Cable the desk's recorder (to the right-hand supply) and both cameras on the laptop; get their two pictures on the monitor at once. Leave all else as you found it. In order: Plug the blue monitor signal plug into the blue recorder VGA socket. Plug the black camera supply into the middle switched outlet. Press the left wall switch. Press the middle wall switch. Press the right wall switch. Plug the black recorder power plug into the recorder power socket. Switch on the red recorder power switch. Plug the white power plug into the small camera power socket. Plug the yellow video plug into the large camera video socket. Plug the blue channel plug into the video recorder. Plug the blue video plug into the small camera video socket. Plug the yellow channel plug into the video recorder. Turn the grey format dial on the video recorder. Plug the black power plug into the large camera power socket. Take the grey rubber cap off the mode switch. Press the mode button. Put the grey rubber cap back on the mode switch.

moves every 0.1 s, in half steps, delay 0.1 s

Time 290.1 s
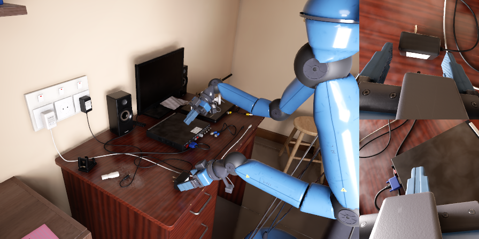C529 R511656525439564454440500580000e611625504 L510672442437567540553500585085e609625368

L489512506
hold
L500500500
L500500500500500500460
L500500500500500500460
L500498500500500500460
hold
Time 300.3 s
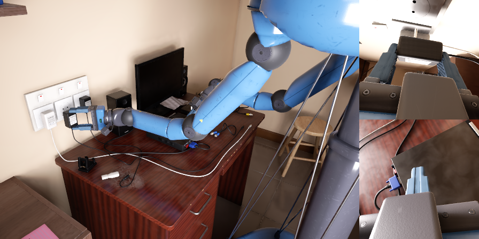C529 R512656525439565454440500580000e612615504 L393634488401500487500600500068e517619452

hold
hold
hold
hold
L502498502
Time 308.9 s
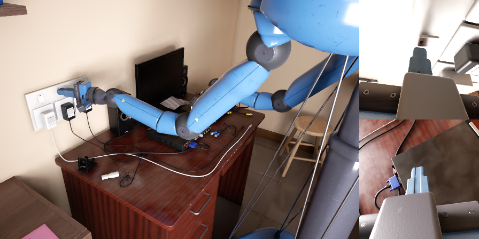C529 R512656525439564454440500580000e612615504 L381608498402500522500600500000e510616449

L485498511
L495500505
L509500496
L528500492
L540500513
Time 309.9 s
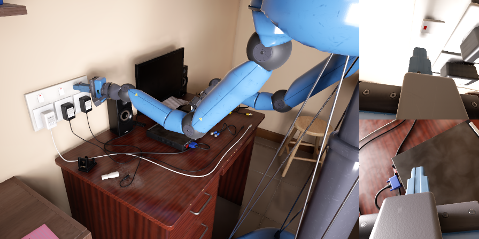C529 R512656525439564454440500580000e612615504 L394607512402500522500600500000e516618454

L497498532
L483500521
L485498511
L497502503
L510502492
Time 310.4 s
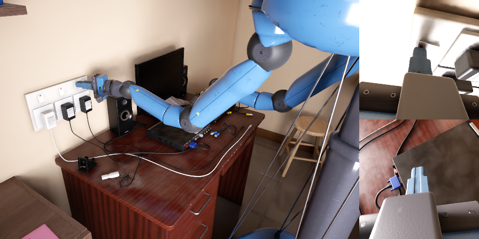C529 R512656524439564454440500580000e612615504 L393607518402500522500600500000e514615458

L527502481
L524500483
hold
hold
hold
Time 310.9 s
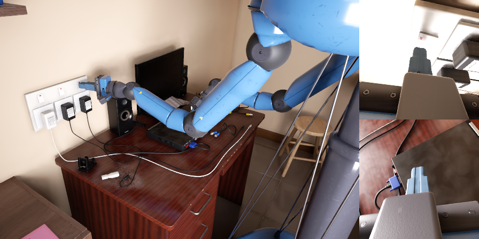C529 R512656525439564454440500580000e612615504 L397607515402500522500600500000e518618456

hold
hold
L524498483
L549498466
L558502460
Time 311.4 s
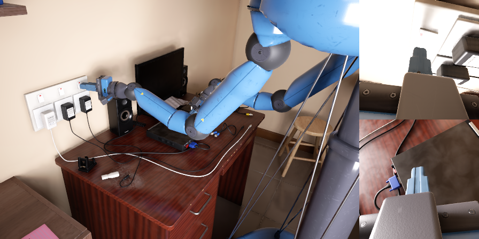C529 R512656525439564454440500580000e612615504 L400608513402501522501600500000e519620454

L556506459500500498540
L554526459495504485540
L551542462489508469540
L555552463487512458540
L567564457484514451540
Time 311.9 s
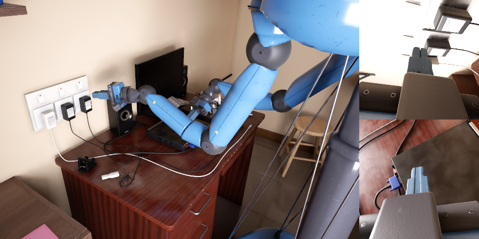C529 R512656525439564454440500580000e612615504 L415614502405518525517598494007e533628444

L574572451481516447530
L572576444482516443500
L566578441480516444500
L557580435475516445500
L549582427471514446500
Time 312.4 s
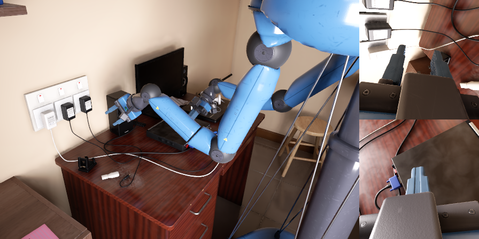C529 R512656525439564454440500580000e612615504 L435635487431565530559576473044e539631436

L542582421469514448500
L541580419469516448500
L539580416469516448500
L537578416469514448500
L539576415469514448500
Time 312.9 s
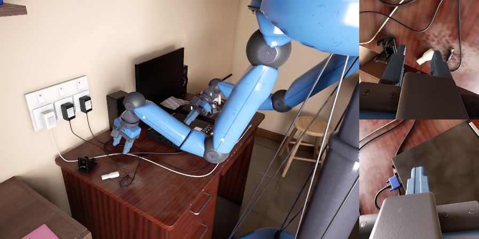C529 R512656525439564454440500580000e612615504 L446657466474596514579529447044e533630434

L533560427475512456500
L516530463487506477500
L505506489
L502498498498500500500
hold
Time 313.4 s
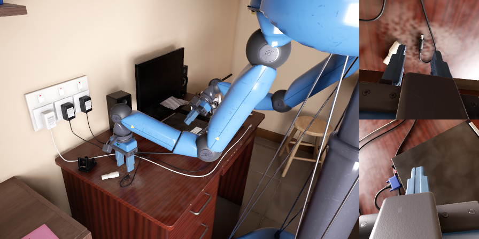C529 R512656525439565454440500580000e612615504 L452667454500600501579500439044e527628434

L500504500500498500477
L499518494500494500500
L498528489500490498500
L498530489500490498500
L500528492500494500500
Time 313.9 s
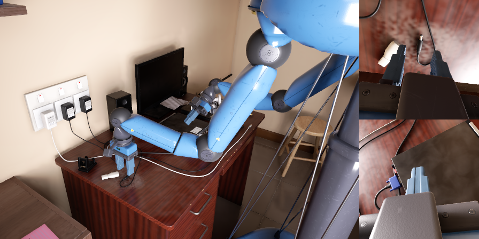C529 R512656525439564454440500580000e612615504 L452672452501600501582499443036e527628433

L501526496
L502526498
L502526500
L500522500
hold
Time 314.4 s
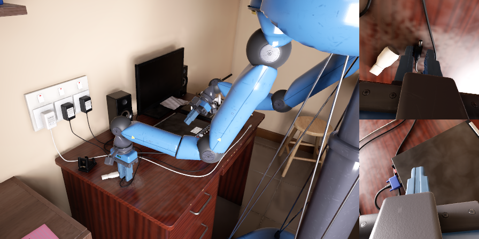C529 R512656525439564454440500580000e612615504 L452679452501600500583499444021e529628433

hold
L500500500500498500478
hold
hold
hold
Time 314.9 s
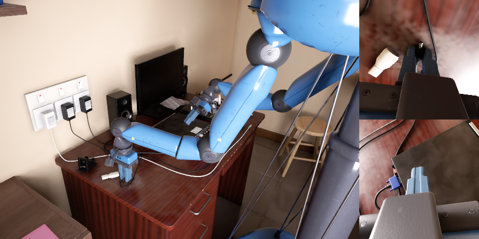C529 R512656525439564454440500580000e612615504 L452680452501600500584500445009e529628433

hold
hold
R477510474515500481500 L498470500503500507500
R454522449529502461500 L498440502503500515500
R451524442532502458500 L496430499504500517500
R461524452527502463500 L498436500505500515500
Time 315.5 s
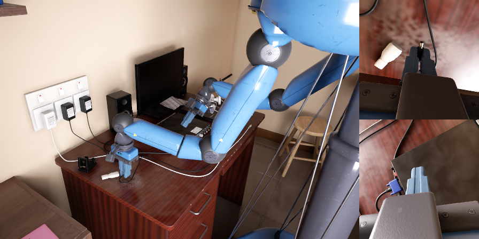C529 R507659519449577462440500580000e605612501 L451673452495600502584505445008e531629432

R477524472517502477500 L508442508505494513500
R492526492 L524452520506484511500
R500528500 L550470534507472506500
R502526500 L571486542510460500500
R502520500 L578494546515454495500
